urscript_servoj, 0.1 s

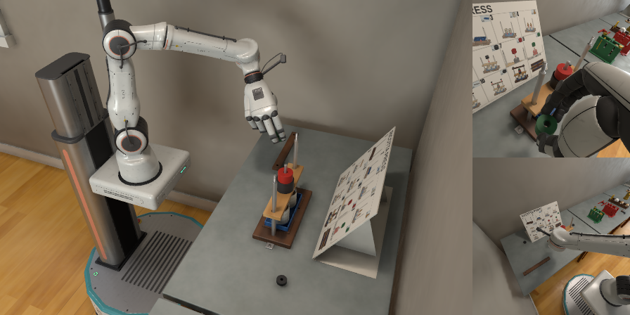R joints -34 -1 110 -65 80 100, 565 162 220, 28 13 -95, 40 -92 -1, 29, tips 21 42 176, 34 93 178, 9 91 176, -14 60 79, -31 59 72. Torso joints 417. Base. Camera 914 -966 1055, -32 71 -62, 92 38 -4
servoj([-0.5892, -0.0150, 1.9213, -1.1420, 1.3923, 1.7437])
rq_move(201)
set_thumb([0.021, 0.042, 0.176])
set_index([0.034, 0.093, 0.178])
set_middle([0.009, 0.091, 0.176])
set_ring([-0.014, 0.060, 0.079])
set_little([-0.031, 0.059, 0.072])
set_torso([0.417])
set_base([0.000, 0.000, 0.0000])

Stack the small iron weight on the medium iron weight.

servoj([-0.4920, -0.0333, 1.8930, -1.1438, 1.3938, 1.6724])
rq_move(228)
set_thumb([0.024, 0.064, 0.169])
set_index([0.032, 0.079, 0.174])
set_middle([0.009, 0.084, 0.174])
set_ring([-0.014, 0.061, 0.079])
set_little([-0.030, 0.059, 0.072])
